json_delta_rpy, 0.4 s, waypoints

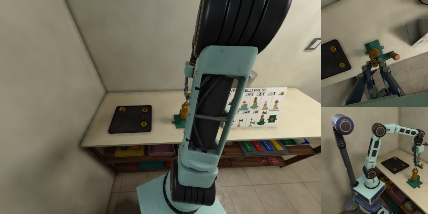R 417 -256 1095, 1 -1 -100, -42 -91 1, 26. Base. Head -22 45. Camera -5 104 1498, 66 -27 -71, -38 -93 0

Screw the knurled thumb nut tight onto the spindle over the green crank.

{"arm": {"position": {"x": 0.1, "y": 0.0, "z": 0.0}, "rotation": {"roll": 0.1, "pitch": 0.0, "yaw": -0.4}, "grip": 0.27}}
